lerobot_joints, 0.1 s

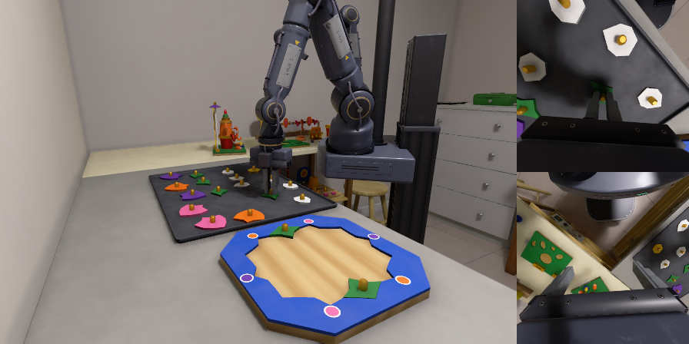R joints -30 10 4 107 -18 75 41, 342 -91 281, 0 0 -100, 0 100 0, 110. L joints 20 21 -28 127 -12 20 45, 265 409 25, 0 0 -100, -98 19 0, 11. Torso joints 510. Base. Camera 56 1183 304, 29 -92 -27, -95 -30 -2
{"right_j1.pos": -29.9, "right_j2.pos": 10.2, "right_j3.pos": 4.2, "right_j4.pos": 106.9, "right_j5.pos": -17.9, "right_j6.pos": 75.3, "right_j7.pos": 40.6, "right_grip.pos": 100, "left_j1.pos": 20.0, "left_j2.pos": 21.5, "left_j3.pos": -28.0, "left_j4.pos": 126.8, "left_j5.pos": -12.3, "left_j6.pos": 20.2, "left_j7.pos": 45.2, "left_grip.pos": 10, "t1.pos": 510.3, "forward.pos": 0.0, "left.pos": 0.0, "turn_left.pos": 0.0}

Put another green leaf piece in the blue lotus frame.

{"right_j1.pos": -29.9, "right_j2.pos": 10.2, "right_j3.pos": 4.2, "right_j4.pos": 106.9, "right_j5.pos": -17.9, "right_j6.pos": 75.3, "right_j7.pos": 40.6, "right_grip.pos": 100, "left_j1.pos": 19.4, "left_j2.pos": 20.7, "left_j3.pos": -28.3, "left_j4.pos": 126.8, "left_j5.pos": -12.5, "left_j6.pos": 21.0, "left_j7.pos": 45.4, "left_grip.pos": 0, "t1.pos": 510.4, "forward.pos": 0.0, "left.pos": 0.0, "turn_left.pos": 0.0}
